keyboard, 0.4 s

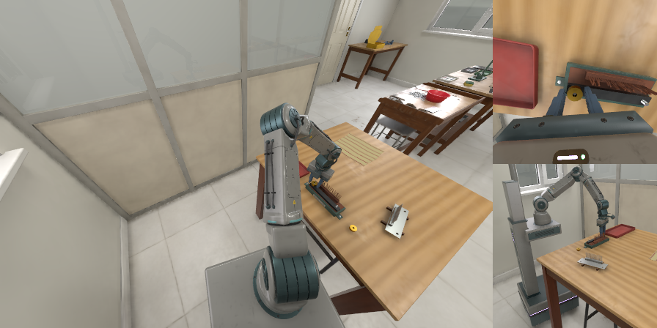R 359 688 535, 0 100 -1, 69 -1 -72, 37. Base. Camera 1516, 0 71 70, 100 0 0

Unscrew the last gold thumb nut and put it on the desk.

> f1 x37
